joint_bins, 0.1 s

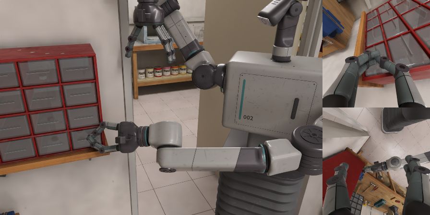R joints 19 141 6 99 -36 103 100, 331 -363 1428, 0 0 -100, 0 100 0, 126, tips 0 -75 146, 12 74 147, -12 74 147. L joints 81 -19 -91 52 -60 4 -67, 499 -472 1199, 28 -95 -13, -39 -24 89, 0, tips 0 4 144, 12 0 143, -12 -6 146. Torso joints 325. Camera 1021 13 1607, -82 -40 -41, -44 90 0

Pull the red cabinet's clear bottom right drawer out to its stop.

128 128 128 128 128 128 128 255 128 128 128 128 128 128 128 128 128 127 129 130 128 128 129 126 0 128 128 128 128 128 128 128 129 128 128
